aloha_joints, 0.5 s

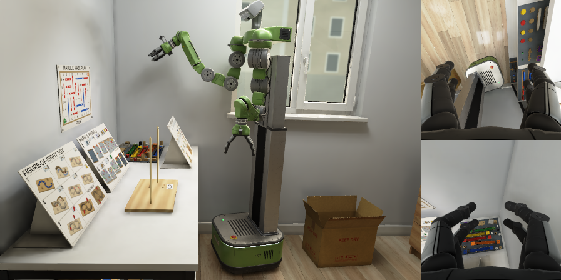R joints 15 11 85 54 36 -117 131, 640 -355 1424, 78 -27 -57, -32 -95 0, 50, tips 18 -33 146, 18 33 147, -18 33 147, -18 -33 147. L joints 51 -25 23 113 123 144 -132, 241 400 932, 1 0 -100, 91 -40 1, 126, tips 18 74 147, 18 -74 147, -18 -74 147, -18 74 147. Torso joints 843. Base. Camera 811 1907 1350, -25 -94 -22, -97 25 4
[0.897, -0.441, 0.406, 1.975, 2.148, 2.516, -2.309, 1.00, 0.018, 0.074, 0.147, 0.018, -0.074, 0.147, -0.018, -0.074, 0.147, -0.018, 0.074, 0.147, 0.256, 0.193, 1.492, 0.941, 0.625, -2.042, 2.295, 0.39, 0.018, -0.033, 0.146, 0.018, 0.033, 0.147, -0.018, 0.033, 0.147, -0.018, -0.033, 0.147, 0.843, 0.000, 0.000, 0.000]

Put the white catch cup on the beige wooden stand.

[0.913, -0.434, 0.405, 1.965, 2.155, 2.514, -2.323, 1.00, 0.018, 0.074, 0.147, 0.018, -0.074, 0.147, -0.018, -0.074, 0.147, -0.018, 0.074, 0.147, 0.241, 0.184, 1.503, 0.948, 0.618, -2.054, 2.305, 0.40, 0.018, -0.033, 0.146, 0.018, 0.033, 0.147, -0.018, 0.033, 0.147, -0.018, -0.033, 0.147, 0.843, 0.069, -0.063, -0.001]
